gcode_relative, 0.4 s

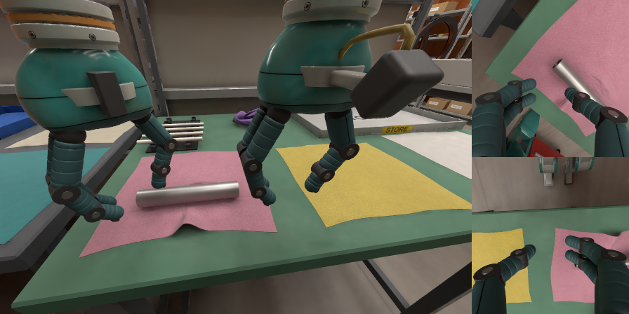R 338 -98 71, 0 0 -100, 0 100 0, 41, tips 0 -30 146, 12 29 147, -12 29 147. L 369 86 57, -1 1 -100, 67 -74 -1, 40, tips 0 29 145, 12 -28 147, -12 -28 146. Base. Head -9 31. Camera 197 -13 200, 84 -13 -52, -15 -99 0

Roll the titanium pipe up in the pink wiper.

T1 G91 G1 X-1.2 Y14.7 Z-13.2 A0.0 B0.0 C-0.5 S41.7
T2 G91 G1 X-10.7 Y13.2 Z-4.7 A-0.1 B-0.1 C-14.8 S40.4
